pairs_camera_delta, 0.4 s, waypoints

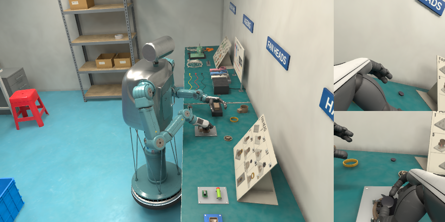R 274 118 1787, 33 46 83, 87 19 -45, 17, tips 19 24 106, 18 68 106, 7 45 63. L 371 -15 1822, 20 77 -61, -96 28 5, 73, tips 15 -3 124, 24 -91 125, 7 -91 126. Base. Camera 1045, -7 -86 -50

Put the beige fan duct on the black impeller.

R: position x=-3 y=-20 z=-19 rotation rx=-0.7 ry=-0.3 rz=+0.5 thumb thumb_x=+0 thumb_y=-1 thumb_z=+0 index index_x=-1 index_y=+0 index_z=+1 middle middle_x=+0 middle_y=-1 middle_z=+4 | L: position x=+23 y=-15 z=+19 grip=+1 thumb thumb_x=+0 thumb_y=+0 thumb_z=+0 index index_x=+0 index_y=-1 index_z=+0 middle middle_x=+0 middle_y=+0 middle_z=+0 | base forward=+0 left=+1 turn_left=+0.0
